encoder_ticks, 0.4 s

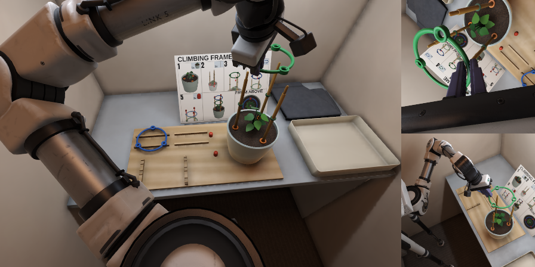R joints -49 110 54 123 -107 -86 46, 614 -175 1226, 37 -31 -87, -67 57 -49, 8. Torso joints 677. Camera 245 -7 1462, 62 -6 -78, -10 -100 0
1491,3297,2661,3445,831,1073,2577,8,677

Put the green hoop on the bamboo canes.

1516,3297,2685,3462,846,1089,2548,0,677
